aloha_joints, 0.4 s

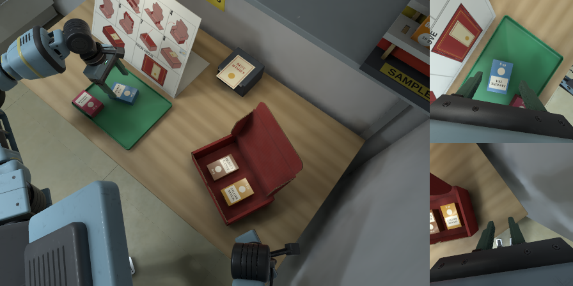R joints 144 18 -100 84 98 -81 59, 593 -52 132, 27 4 -96, 11 -99 -1, 30. L joints 117 105 -74 101 106 -88 -41, 369 586 84, 23 -20 -95, -62 -78 1, 79. Torso joints 337. Base. Camera 450 -45 1003, 15 34 -93, 94 -34 3
[2.039, 1.826, -1.287, 1.767, 1.842, -1.532, -0.708, 0.72, 2.513, 0.310, -1.750, 1.473, 1.712, -1.405, 1.037, 0.27, 0.337, 0.000, 0.000, 0.000]

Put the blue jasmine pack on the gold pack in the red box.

[2.019, 1.834, -1.317, 1.777, 1.835, -1.484, -0.715, 0.72, 2.513, 0.309, -1.750, 1.472, 1.712, -1.405, 1.037, 0.27, 0.337, 0.000, 0.000, 0.000]
